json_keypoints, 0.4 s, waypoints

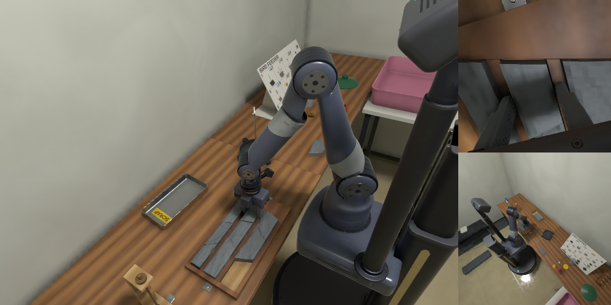R 334 141 34, 0 0 -100, -100 0 0, 49. Base. Camera -21 684 866, 47 -60 -64, -83 -55 -10
{"arm": {"points": [334.6, 140.2, 154.2, 368.9, 140.5, 34.1, 300.0, 140.6, 34.2]}, "base": [0.0, 0.0, 0.000]}

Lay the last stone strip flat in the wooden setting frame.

{"arm": {"points": [333.8, 135.2, 173.8, 368.1, 135.6, 53.8, 299.2, 135.7, 53.8]}, "base": [-0.1, -0.2, 0.000]}
